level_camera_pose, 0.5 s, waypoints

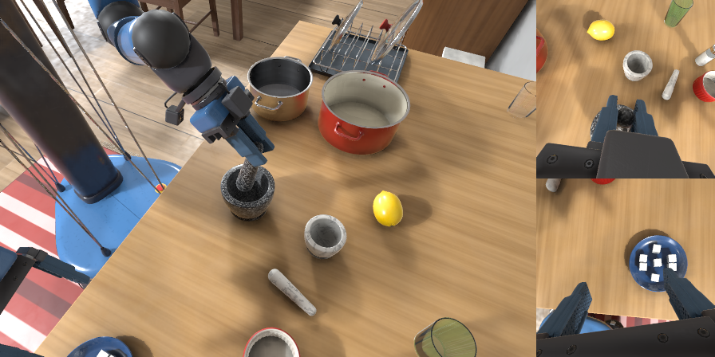R -278 461 95, 45 89 -8, -21 2 -98, 94. L -2 408 346, 62 74 -26, -39 0 -92, 23. Camera 1360, 2 81 58, 100 -2 0
R431615274545589492479502402094 L499602337562574474461500408023

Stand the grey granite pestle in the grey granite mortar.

L499612336561575475461500408000
